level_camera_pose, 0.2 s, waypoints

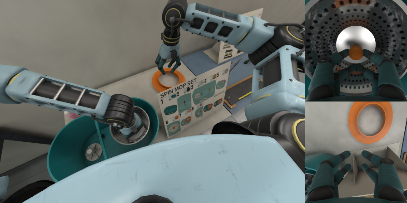R 70 361 377, 1 100 0, 96 -2 29, 24, tips 18 -20 131, 19 20 131, -19 21 131, -19 -21 132. L -87 472 113, 0 100 2, 76 -1 65, 24, tips 19 20 130, 19 -21 130, -19 -4 125, -19 5 125. Base. Camera 613, 0 88 47, 100 0 0
R517590344501600500596498529024t500500500i500500500m500500500r500500500 L478618278500600502576499565024t500500500i500500500m500500500r500500500 B500500500

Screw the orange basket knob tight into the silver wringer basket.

R517590344502600500596498529024 L476618277501600501598499519010t500466481i500548464m500531474r500467473
